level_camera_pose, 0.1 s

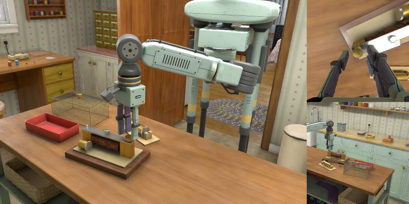R -62 373 719, 0 100 0, -62 0 78, 41. Base. Camera 1331, 1 36 93, 100 -2 0
R485593430500600500438500578041 B500500500

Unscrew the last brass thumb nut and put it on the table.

R485596430500600500437500578041
